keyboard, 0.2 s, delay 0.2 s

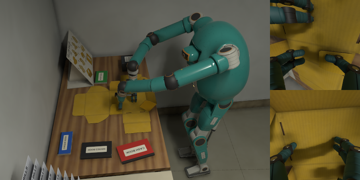R -43 1220 1490, -1 100 -1, 7 -1 -100, 101, tips 0 -59 145, 12 58 146, -12 58 146. L -133 1203 1402, -18 87 46, -1 47 -88, 48, tips 0 33 131, 12 -32 131, -12 -32 131. Base. Camera 1238, -2 62 78, 100 3 0

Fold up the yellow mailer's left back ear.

R> x15 L> z2
